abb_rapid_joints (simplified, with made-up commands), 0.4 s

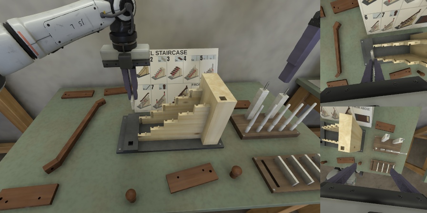R joints 138 60 -113 86 -68 111 25, 429 -400 1062, 0 0 -100, 0 -100 0, 128. L joints 99 9 -85 60 -86 100 51, 556 55 932, 0 0 -100, 0 -100 0, 7. Torso joints 260. Base. Head -5 42. Camera 153 -7 1236, 74 -6 -67, -8 -100 0
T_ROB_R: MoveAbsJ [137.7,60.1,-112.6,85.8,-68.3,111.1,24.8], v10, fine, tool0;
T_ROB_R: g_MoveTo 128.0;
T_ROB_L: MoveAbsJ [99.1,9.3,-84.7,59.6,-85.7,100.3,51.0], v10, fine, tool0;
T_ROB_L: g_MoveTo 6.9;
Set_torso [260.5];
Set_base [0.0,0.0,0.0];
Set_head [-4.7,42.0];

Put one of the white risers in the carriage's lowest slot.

T_ROB_L: MoveAbsJ [90.2,9.6,-88.6,62.3,-90.4,91.2,51.9], v300, fine, tool0;
T_ROB_L: g_MoveTo 0.0;
